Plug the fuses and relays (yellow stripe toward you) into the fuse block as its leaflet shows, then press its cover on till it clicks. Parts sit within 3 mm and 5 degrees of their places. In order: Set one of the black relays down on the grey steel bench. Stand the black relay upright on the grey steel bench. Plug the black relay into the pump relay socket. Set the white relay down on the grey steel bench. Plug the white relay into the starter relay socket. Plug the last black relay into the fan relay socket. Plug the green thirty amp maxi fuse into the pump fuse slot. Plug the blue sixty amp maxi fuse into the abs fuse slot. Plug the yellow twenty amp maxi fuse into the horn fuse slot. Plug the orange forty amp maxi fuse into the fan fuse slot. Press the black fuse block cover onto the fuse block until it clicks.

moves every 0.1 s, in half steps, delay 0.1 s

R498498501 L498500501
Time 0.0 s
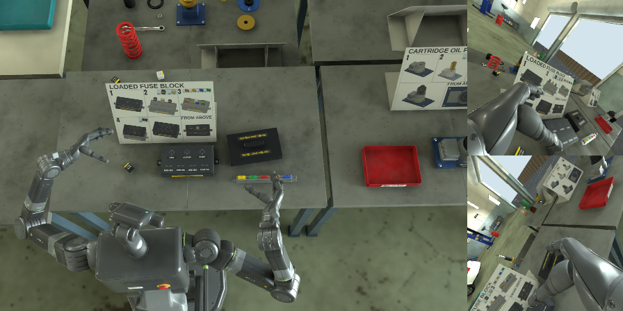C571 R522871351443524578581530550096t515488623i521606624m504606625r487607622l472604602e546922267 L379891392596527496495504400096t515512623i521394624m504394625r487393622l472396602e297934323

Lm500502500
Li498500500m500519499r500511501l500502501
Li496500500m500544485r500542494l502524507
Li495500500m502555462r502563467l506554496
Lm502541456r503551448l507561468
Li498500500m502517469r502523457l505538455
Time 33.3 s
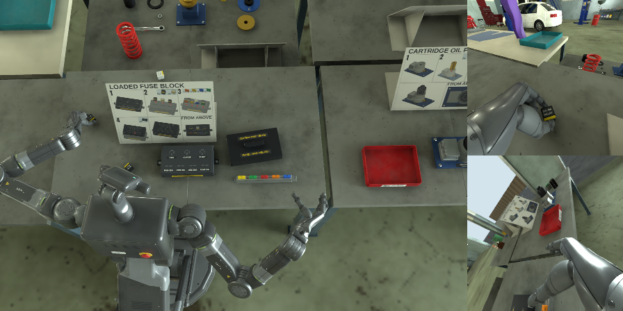C571 R569901346485524596595530507096t515488623i521606624m504606625r487607622l472604602e507943272 L340940443539583540571500430013t515475624i515438625m507456573r490459565l479461559e274900361

Lt504463485i507534483m500500497r500500497
Lm500500497r500500497l501500497
Lt504464485m500500497l500500498
Lm500500497r500500497l500500498
Lm500500497l500500498
L498498501
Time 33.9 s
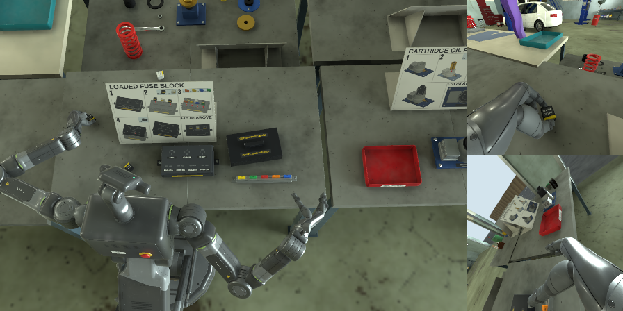C571 R569901346485524596595530507096t515488623i521606624m504606625r487607622l472604602e507943272 L340940443539583540571500430012t515474624i515438625m507456568r490460560l479460555e274900361

L501484497500502500500m500500497r500499498l500499498
L503468494500506500500
L507466480500516500500
L511470467500528500500m500499498r500499498l500499499
L513474457500534500500
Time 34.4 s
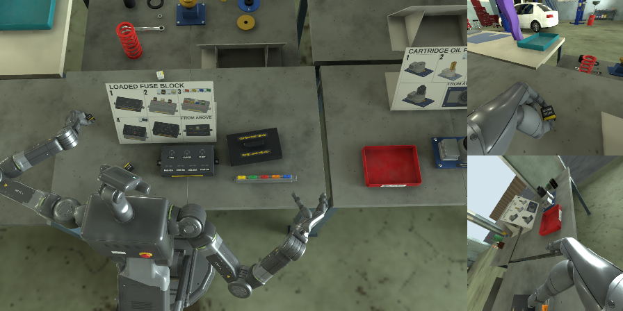C571 R569901346485524596595530507096t515488623i521606624m504606625r487607622l472604602e507943272 L341935440542583537567500426012t515474624i515438625m507456564r490459558l478459552e273898358

L514474454500536500500
L516472455500538500500r500498499
L518472454498538501500
L521472455499538498500
L522472456499538498500
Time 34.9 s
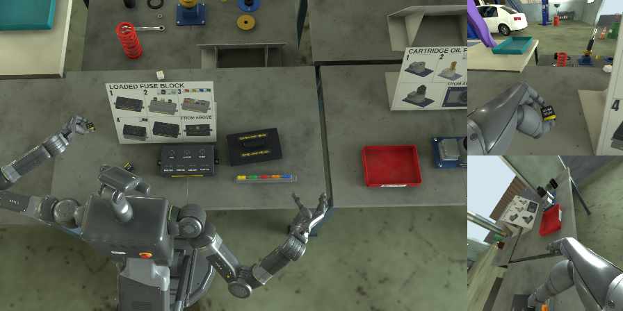C571 R569901346485524596595530507096t515488623i521606624m504606625r487607622l472604602e507943272 L346928427551583521538500408012t515474624i515438625m507455562r490457556l478458551e269896344

L533474460500540500500
L547476465500538500500
L567478473499538498500
L583482478497538499500
L597484486498534501500e520484587
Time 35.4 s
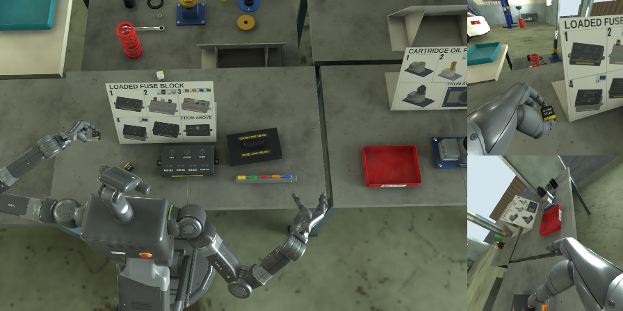C571 R568901346485524596595530507096t515488623i521606624m504606625r487607622l472604602e507943272 L357921415556583502503500400012t515474624i515438625m507455562r490457556l478458551e269896343

L604488491500528500500e535484602
L609490491500520500500e542482607
L606496490499512498500
L606496490
L608498489500498500500
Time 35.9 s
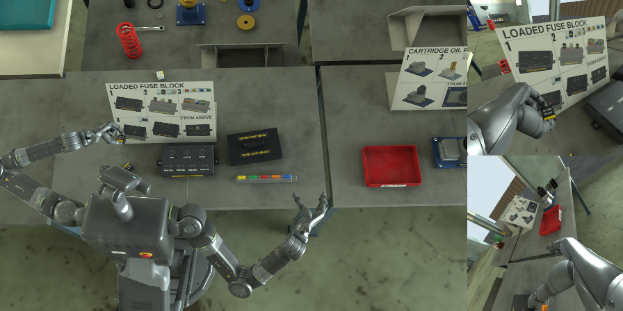C571 R569901346486524596595530507096t515488623i521606624m504606625r487607622l472604602e507943272 L386918411554583488480500402012t515474624i515438625m507455562r490457556l478458551e279891370

L606500490500492500500e597476604
L609502491500488500500e613476600
L606502490500488500500e622476587
L607500488501488497500e632476572
L605500489501486497500e638478557
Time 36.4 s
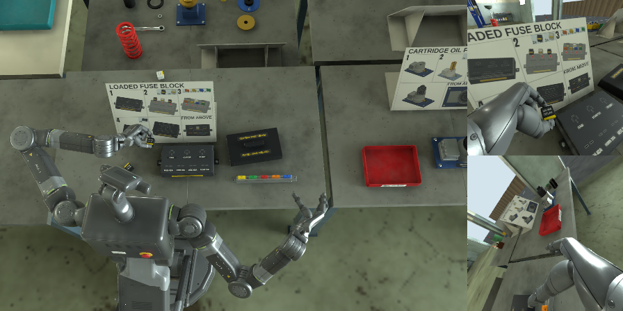C571 R569901346486524596595530507096t515488623i521606624m504606625r487607622l472604602e507943272 L416918408554583492486499401012t515474624i515438625m507455562r490457556l478458551e308886398

L605502489500488500500e636484545
L605502489500488500500e637486531
L603502490500488500500e629484516
L593506491500490500500
L575510491502492499500
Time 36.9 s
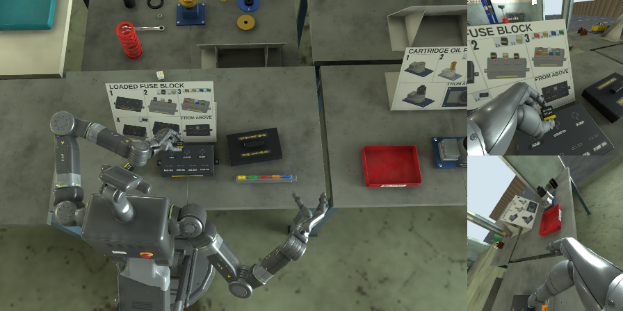C571 R569901346486524596595530507096t515488623i521606624m504606625r487607622l472604602e507943272 L446919404555583498498499400012t515474624i515438625m507455562r490457556l478458551e345881409

L545518494501494497500
L515522499
L501516502
L498506501500500500500
hold
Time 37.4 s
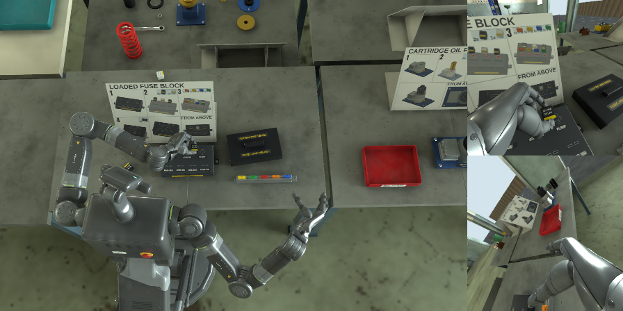C571 R569901346485524596595530507096t515488623i521606624m504606625r487607622l472604602e507943272 L457924403556583501502500400012t515474624i515438625m507455562r490457556l478458551e358883409

hold
L498498501
hold
L496496502
hold
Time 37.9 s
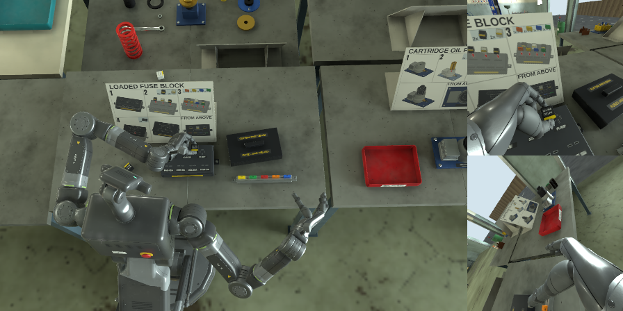C571 R569901346485524596595530507096t515488623i521606624m504606625r487607622l472604602e507943272 L457924403556583501502500400012t515474624i515438625m507455562r490457556l478458551e359883409

hold
L498498501
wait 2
L514502501
L530504500498500501500
L531510499e534500495
L523512501
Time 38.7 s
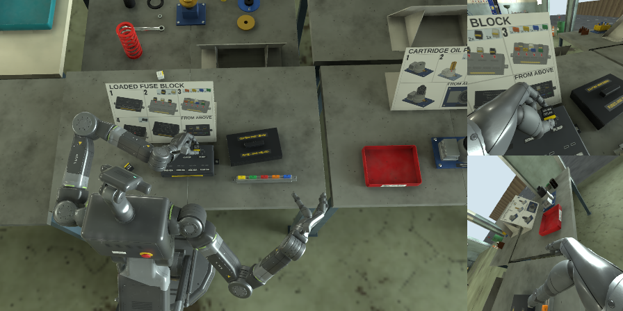C571 R569901346485524596595530507096t515488623i521606624m504606625r487607622l472604602e507943272 L461924403555583501502499400012t515474624i515438625m507455562r490457556l478458551e362883408

L511514503
L501514502
L498512501
L498512501
L498512501
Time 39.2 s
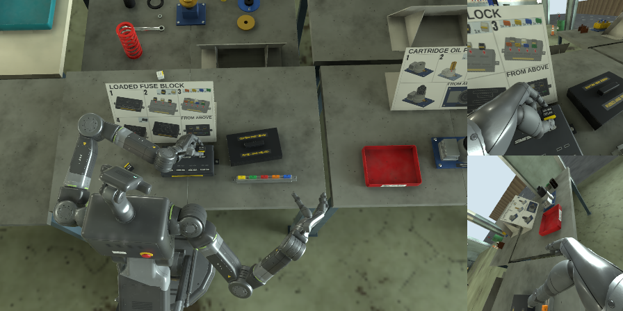C571 R569901346485524596595530507096t515488623i521606624m504606625r487607622l472604602e507943272 L464928403555583500502499400012t515474624i515438625m507455562r490457556l478458551e365885408

L498510501
L496508502498500501500
hold
L498506501
hold
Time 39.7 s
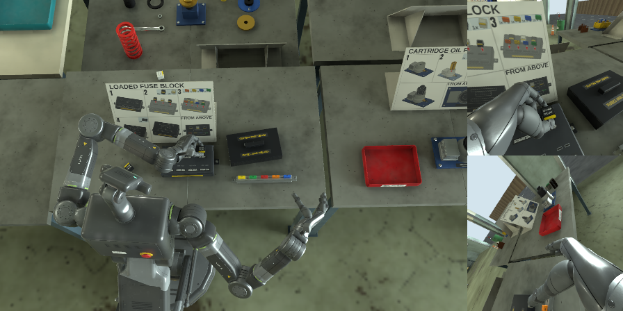C571 R569901346485524596595530507096t515488623i521606624m504606625r487607622l472604602e507943272 L464930403555583500502499400012t516474624i515438625m507455562r490457556l478458551e365886408

hold
L497512499
L497520499
L498526501
L498530501
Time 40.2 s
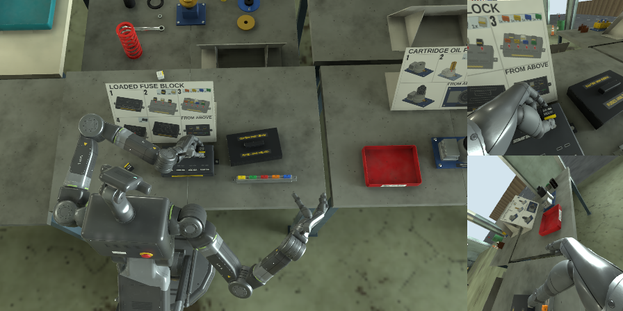C571 R569901346485524596595530507096t515488623i521606624m504606625r487607622l472604602e507943272 L464930403556583501502499400012t517473624i515437625m507455562r490457556l478458551e365887408

L498534501
L498534501
L498534501e507526501
L501526502e509524500
L500512500e509520500
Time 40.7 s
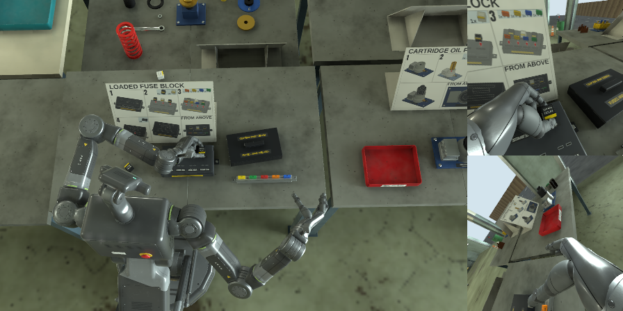C571 R569901346485524596595530507096t515488623i521606624m504606625r487607622l472604602e507943272 L464933403556583501502500400012t519474624i516438625m507455562r490457556l478458551e365890409

L500498500
L500494500
L498492501
hold
hold
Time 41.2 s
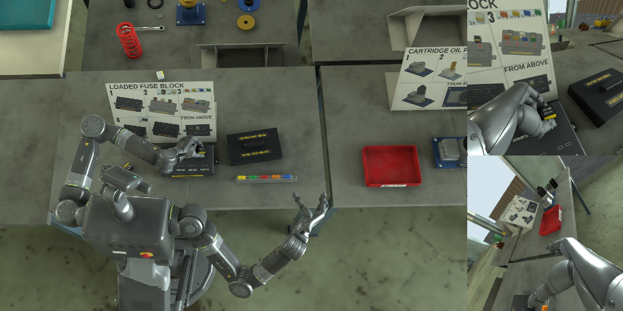C571 R569901346485524596595530507096t515488623i521606624m504606625r487607622l472604602e507943272 L464932403555584500502499400012t517474624i515437625m507455562r490457556l478458551e365891409

L498496501t502473490i505527488
Lt501490498i502510497
Lt500501500i500499500
L498494501t500501500
L498492501t500501500i500499500
L496490502t500502500i500499500
L494476501t500505500i500494500m500500502r500501501l500501501
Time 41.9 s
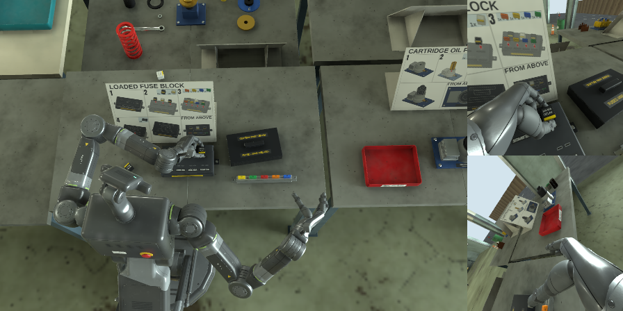C571 R569901346485524596595530507096t515488623i521606624m504606625r487607622l472604602e507943272 L464931403555584500502499400016t517476624i515435626m507455562r490457556l478458551e365891409

L485460501501500497500t499509500i500489500m500501506r500501502l500501504e488474499
L456452503502502495500t499505500i500491500r500502506l500501503e454462502
L423454505502506492500t499501500m499500506r500501504l501502503e414472505
L400468509501510490500m499500506r500502506l501502503e384496504
L391486509498512492500m500501505r500501505l501501503e368514496
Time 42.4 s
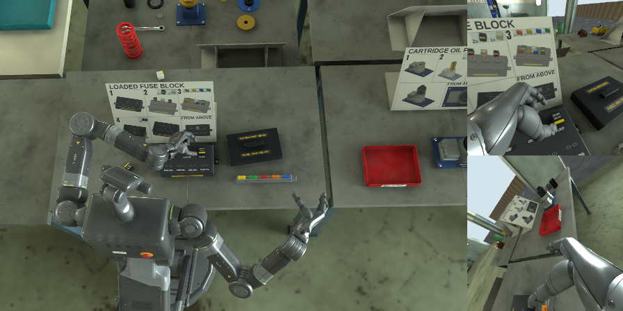C571 R569901346485524596595530507096t515488623i521606624m504606625r487607622l472604602e507943272 L455921403558581500500500400028t516483624i515425626m507456569r490459560l478460555e354884409

L388494511498512492500e359522483
L390498512498514492500l500500502e357526466
L390500512499514494500m500500501r500500501e353528450
L389500512499514494500e351528430
L389500512498514492500e358524411
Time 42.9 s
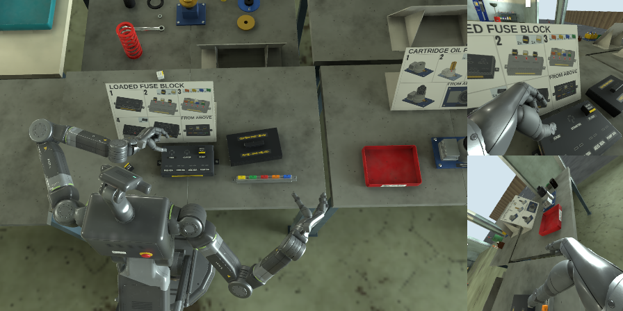C571 R569901346485524596595530507096t515488623i521606624m504606625r487607622l472604602e507943272 L425919406564577492489500401026t515482624i515424626m507457574r490460565l478461559e315890402

L389500512498514492500e370518393
L387500513498512492500
L389500512498510492500
L390502512498504492500
L389504510500498491500
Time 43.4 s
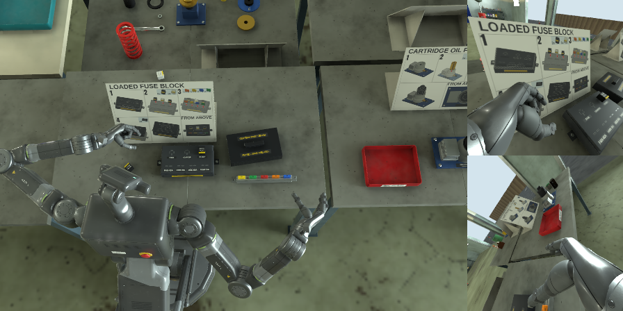C571 R569901346485524596595530507096t515488623i521606624m504606625r487607622l472604602e507943272 L395918409568571484477500403026t515482624i515424626m506457574r490460566l478461559e281896373

L388506508500490491500
L388508511498482492500
L392510524498476492500
L405512542498476492500
L432512571498484492500
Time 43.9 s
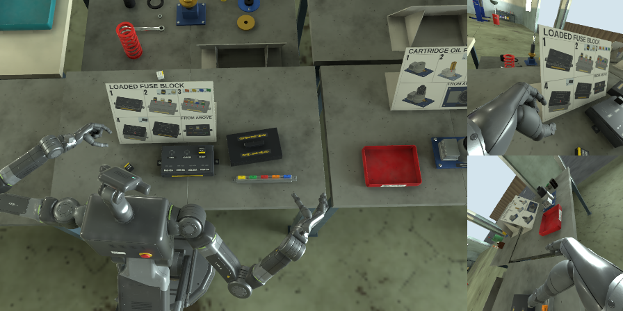C571 R569901346485524596595530507096t515488623i521606624m504606625r487607622l472604602e507943272 L365920412576565492489501401026t515482624i515424626m506457574r490460566l478461559e268897339

L464512597499494494500
L486512610498500496500
L496510611499502498500e518506588
L501506611501502497500e525506589
L504504612501502497500
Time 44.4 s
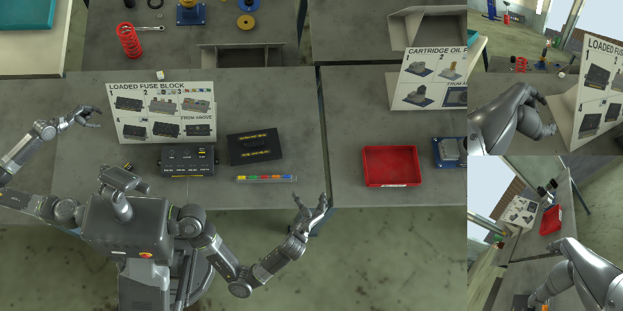C571 R568901346485524596595530507096t515488623i521606624m504606625r487607622l472604602e507943272 L356923437579561496495499400026t515482624i515424626m506457574r490460566l478461559e271898351

L510508611499502498500
L519510610501502497500
L533510607501498497500
L545512601
L560510590500494500500e567502578
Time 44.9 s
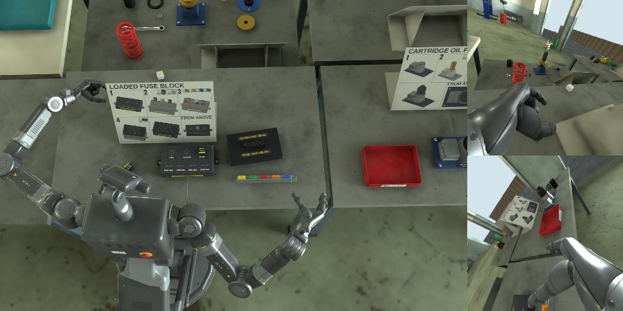C571 R568901346485524596595530507096t515488623i521606624m504606625r487607622l472604602e507943272 L360925467581558494493500400026t515482624i515424626m506457574r490460566l478461559e283903376

L574512583500492500500e571496573
L584510571502488499500e569492565
L593512559502486499500e570490558
L601508548500486500500e574480553
L602506538500486500500e573474547
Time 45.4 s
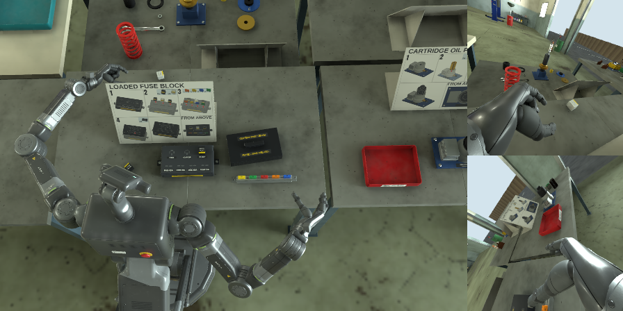C571 R569901346485524596595530507096t515488623i521606624m504606625r487607622l472604602e507943272 L380929488582557501501500400026t515482624i515424626m506457574r490460566l478461559e302903395

L593506529502486499500e569472540
L580506523501488502500e562472530
L559502516500492500500e551476523
L536504512500494500500
L517498507
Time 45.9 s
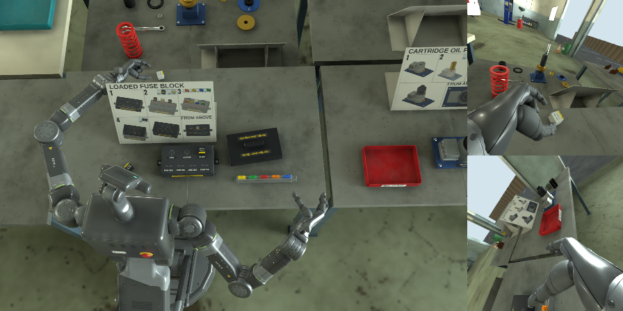C571 R569902346486524596595530507096t515488623i521606624m504606625r487607622l472604602e507943272 L403931496581558509511499401026t515482624i515424626m506457574r490460566l478461559e319897405

hold
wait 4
L497500499
hold
hold
L515510499
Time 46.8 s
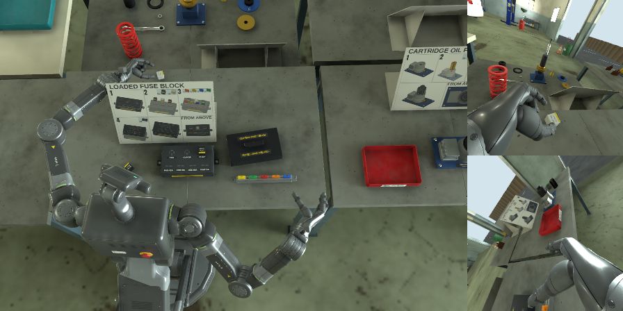C571 R569901346485524596595530507096t515488623i521606624m504606625r487607622l472604602e507943272 L405931497581558510513500401026t515482624i515424626m506457574r490460566l478461559e322896406

L530522500
L530530502
L520530503
L512530501
L504524500
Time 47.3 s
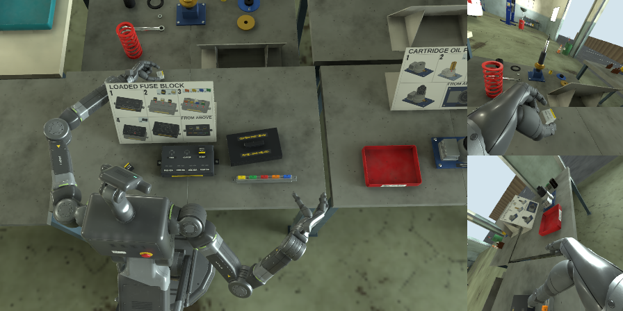C571 R569901346485524596595530507096t515488623i521606624m504606625r487607622l472604602e507943272 L412937497581558510513500401026t515482624i515424626m506457574r490460566l478461559e327898407

L500512500
hold
hold
Lt500497500i500504500
Lt500495500i500506500
Li500506500
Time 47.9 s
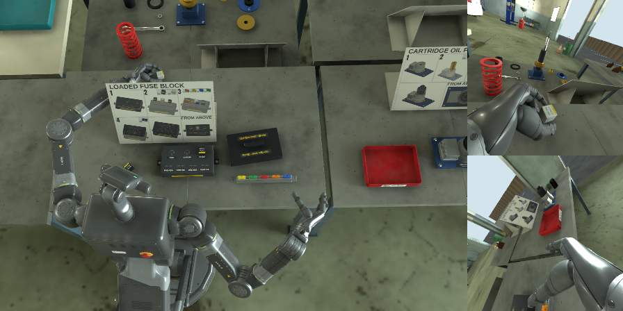C571 R569901346485524596595530507096t515488623i521606624m504606625r487607622l472604602e507943272 L412941497581558510513500401025t515481624i515425626m506457574r490460566l478461559e328900408

Lt500495500i500506500
Lt500496500i500506500
Lt500496500i500506500
Lt499495500i500507500
Lt500495499i501507498
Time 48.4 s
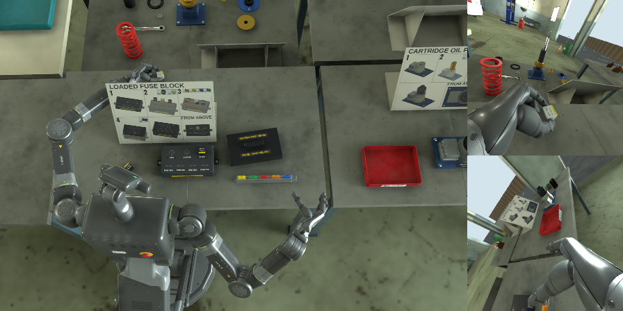C571 R569901346485524596595530507096t515488623i521606624m504606625r487607622l472604602e507943272 L412941497581558510513500401015t516475625i515434626m506457574r490460566l478461559e328900408

Lt501484495i502516494m500500497r500500498l501499499
Lt502474491i504525489r500500497l501499497
Lt503471490i505527489m500500497
Lt503471490m500500497r500500497l501500497
Lm500500497r500500497
